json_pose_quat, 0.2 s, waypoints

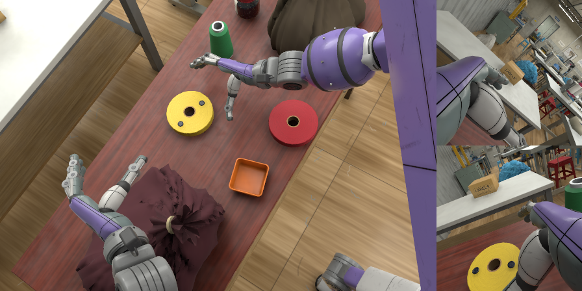R 565 -264 74, 38 71 -59, 90 -44 5, 96, tips 15 -36 107, 21 130 107, 4 130 108, -13 131 104. L 540 19 325, 46 -85 -25, -87 -49 8, 96, tips 15 12 123, 21 -106 124, 4 -106 125, -13 -107 122. Camera 214 64 941, 28 -25 -93, -84 -54 -11
{"right": {"position": [0.565, -0.264, 0.074], "rotation": [0.220, -0.752, -0.480, -0.393], "gripper": 0.096, "thumb": [0.015, -0.036, 0.107], "index": [0.021, 0.130, 0.107], "middle": [0.004, 0.130, 0.108], "ring": [-0.013, 0.131, 0.104]}, "left": {"position": [0.540, 0.019, 0.325], "rotation": [0.336, 0.695, -0.378, 0.511], "gripper": 0.096, "thumb": [0.015, 0.012, 0.123], "index": [0.021, -0.106, 0.124], "middle": [0.004, -0.106, 0.125], "ring": [-0.013, -0.107, 0.122]}}

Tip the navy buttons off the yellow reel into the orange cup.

{"right": {"position": [0.574, -0.242, 0.055], "rotation": [0.219, -0.755, -0.473, -0.397], "thumb": [0.014, -0.036, 0.107], "index": [0.021, 0.130, 0.108], "ring": [-0.013, 0.130, 0.105]}, "left": {"position": [0.541, 0.020, 0.325]}}
